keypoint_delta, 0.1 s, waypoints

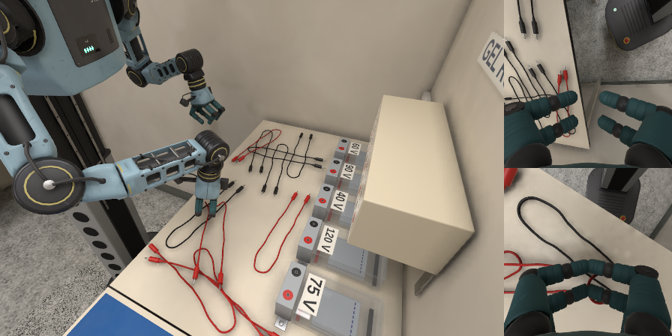R -144 550 494, -19 98 1, -7 -2 100, 0, tips 19 -4 107, 19 5 108, -19 5 107, -19 -5 108. L -160 449 821, 21 97 -12, -81 24 54, 24, tips 19 20 109, 19 -20 109, -19 -20 109, -19 21 109. Base. Camera 580, -1 63 78, 100 2 0

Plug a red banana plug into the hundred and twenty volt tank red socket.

R500510507499501497499501497t500514486i500478474m500479476r500522475 L500500499500500502499500501t500500500i500500500m500500500r500500500 B500500500
